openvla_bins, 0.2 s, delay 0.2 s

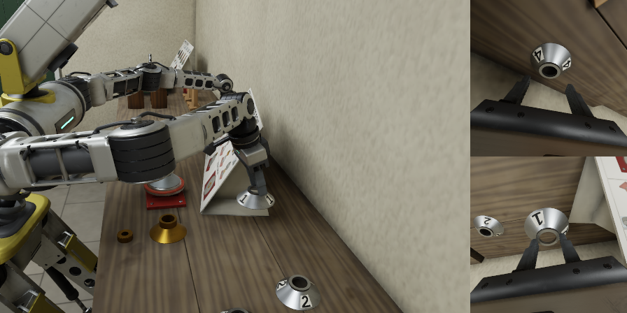R 56 70 870, 25 84 48, -32 -40 86, 42. L 18 -128 1503, 30 72 62, -61 -36 71, 71. Base. Camera 561, 6 -91 -41

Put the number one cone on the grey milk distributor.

95 112 133 129 122 126 73 128 128 128 128 128 128 164 128 128 128
